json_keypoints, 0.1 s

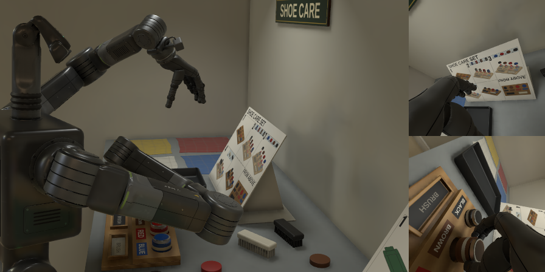R 367 7 73, 37 -27 -89, 58 81 0, 40, tips 15 17 124, 24 71 125, 7 72 126, -10 42 56, -22 42 51. L 481 14 353, 0 0 -100, -100 0 0, 96, tips 15 12 123, 21 -106 124, 4 -106 125, -13 -107 122, -28 -104 102. Base. Camera -312 -1056 602, 61 75 -25, 78 -63 0
{"right": {"points": [322.2, 39.4, 179.5, 349.2, -17.0, 72.7, 384.2, 31.9, 72.7], "thumb": [15.3, 16.9, 124.4], "index": [23.8, 71.4, 125.2], "middle": [6.9, 72.5, 125.8], "ring": [-10.4, 42.2, 55.9], "little": [-22.0, 42.2, 50.7]}, "left": {"points": [480.8, 13.4, 473.3, 422.6, 13.5, 353.4, 538.6, 13.5, 353.2], "thumb": [15.1, 12.0, 123.1], "index": [21.1, -105.7, 124.2], "middle": [4.0, -106.2, 125.3], "ring": [-12.5, -106.9, 121.6], "little": [-28.1, -104.4, 102.2]}, "base": [0.0, 0.0, 0.000]}

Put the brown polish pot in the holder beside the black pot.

{"right": {"points": [321.1, 39.0, 175.3, 352.3, -11.1, 68.4, 378.7, 25.9, 68.5], "thumb": [18.3, 54.7, 112.4], "index": [21.4, 53.1, 120.2], "middle": [6.1, 53.1, 119.1], "ring": [-10.6, 42.4, 55.8], "little": [-21.6, 42.2, 50.5]}, "left": {"points": [480.9, 13.3, 473.2, 422.7, 13.5, 353.3, 538.7, 13.6, 353.2]}, "base": [0.1, 0.2, 0.000]}
